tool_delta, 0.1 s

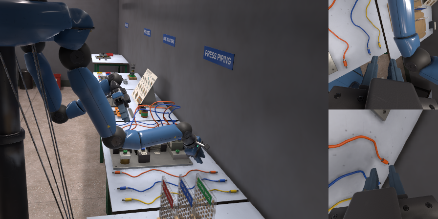R 224 663 1394, 46 79 40, 38 -58 72, 24. L -151 472 1381, 35 65 -68, -25 -63 -73, 24. Base. Camera 1559, 2 29 96, 100 -7 0

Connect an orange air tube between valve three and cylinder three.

R501500500500500500500 L499500499500500500500 B499484512
